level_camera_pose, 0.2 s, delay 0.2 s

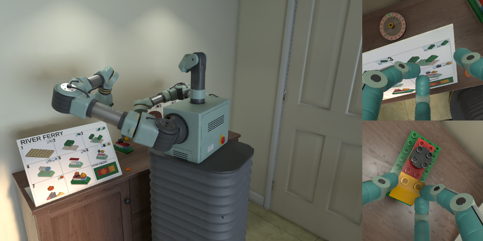R -324 626 1572, -41 87 28, 57 1 82, 17, tips 0 -40 146, 5 2 146, -5 2 146. L -406 402 1298, -35 87 36, 61 -8 79, 31, tips 0 48 147, 10 -6 146, -9 -5 147. Base. Camera 728, 0 32 95, 100 -1 0
R419656643459587528557501582017t500500500i500500500m500500500 L398600575465587536561492579031t500500500i500500500m500500500 B500500500

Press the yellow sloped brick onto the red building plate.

R419662643459586530558499582035t500530489i466481467m534481467
